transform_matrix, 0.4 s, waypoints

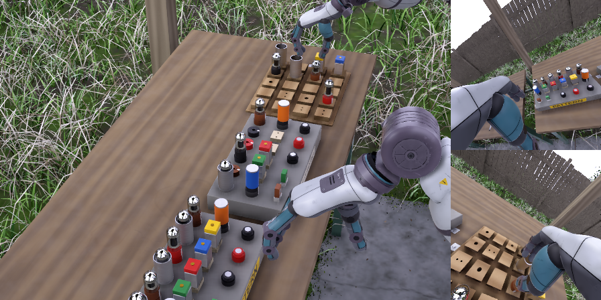R 680 -521 112, 1 -1 -100, 92 -40 1, 47, tips 22 25 153, 33 92 155, 9 92 154. L 799 496 308, 0 0 -100, -100 0 0, 119, tips 22 14 152, 30 -130 154, 6 -130 154. Base. Camera 935 1224 1062, 1 -79 -61, -100 0 -2
right matrix: 0.401 0.916 0.006 0.680 0.916 -0.401 -0.008 -0.521 -0.005 0.009 -1.000 0.112; gripper: 0.047; thumb: 0.022 0.025 0.153; index: 0.033 0.092 0.155; middle: 0.009 0.092 0.154
left matrix: 0.000 -1.000 0.000 0.799 -1.000 0.000 -0.001 0.496 0.001 0.000 -1.000 0.308; gripper: 0.119; thumb: 0.022 0.014 0.152; index: 0.030 -0.130 0.154; middle: 0.006 -0.130 0.154
base: 0.000 0.000 0.000

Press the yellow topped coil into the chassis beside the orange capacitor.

right matrix: 0.329 0.944 0.000 0.642 0.944 -0.329 -0.006 -0.593 -0.005 0.002 -1.000 0.086
left matrix: 0.000 -1.000 -0.001 0.799 -1.000 0.000 0.001 0.496 -0.001 0.001 -1.000 0.308
